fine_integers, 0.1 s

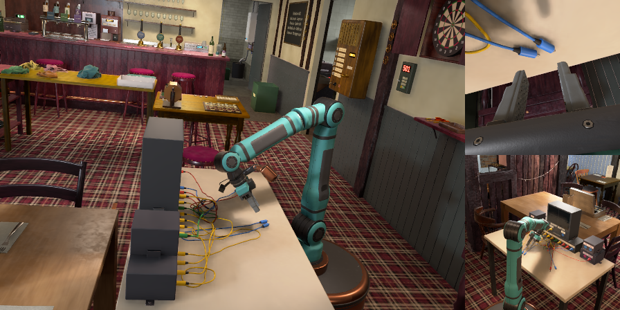R 454 203 74, -59 20 -78, -33 -94 0, 35. Camera 1056 1527 767, -32 -89 -32, -95 30 12
45373,20301,7392,-28269,4747,9832,3515

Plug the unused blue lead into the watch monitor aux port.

44731,20294,7159,-28675,3768,9870,3515
